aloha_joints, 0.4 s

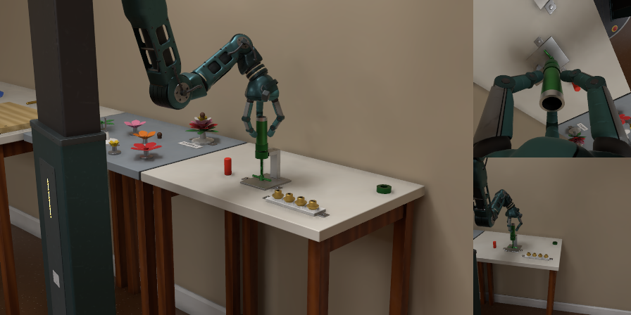R joints -14 10 106 -38 -99 -122, 451 22 158, -1 0 -100, -55 84 0, 33, tips 0 -26 152, 21 12 152, -21 12 153. Torso joints 801. Base. Camera -654 -1651 663, 50 82 -28, 85 -52 -1
[-0.240, 0.173, 1.853, -0.660, -1.720, -2.121, 0.22, 0.000, -0.026, 0.152, 0.021, 0.012, 0.152, -0.021, 0.012, 0.153, 0.801, 0.000, 0.000, 0.000]

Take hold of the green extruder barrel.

[-0.120, 0.063, 1.998, -0.202, -1.391, -2.862, 0.17, 0.000, -0.024, 0.153, 0.018, 0.011, 0.152, -0.017, 0.010, 0.153, 0.801, 0.000, 0.000, 0.000]
